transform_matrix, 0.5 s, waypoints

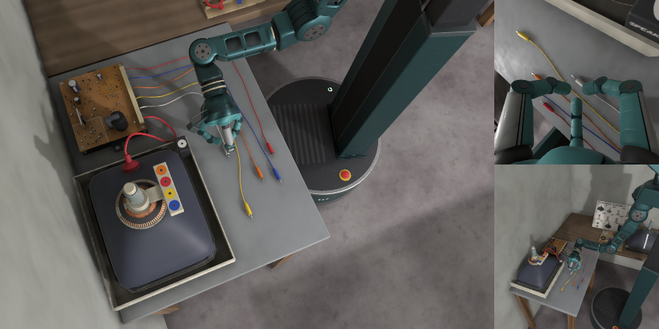R 399 243 35, -12 46 -88, 23 -85 -48, 20, tips 0 -18 137, 16 9 136, -16 9 136. Base. Camera 434 658 1066, -8 -32 -94, -99 9 5
matrix: 0.966 0.228 -0.119 0.399 0.257 -0.850 0.460 0.243 0.003 -0.475 -0.880 0.035; gripper: 0.020; thumb: 0.000 -0.018 0.137; index: 0.016 0.009 0.136; middle: -0.016 0.009 0.136
base: 0.000 0.000 0.000

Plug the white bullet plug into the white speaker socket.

matrix: 0.967 0.224 -0.123 0.400 0.256 -0.852 0.456 0.243 -0.003 -0.473 -0.881 0.026; gripper: 0.021; thumb: 0.000 -0.019 0.136; index: 0.016 0.010 0.136; middle: -0.017 0.010 0.136
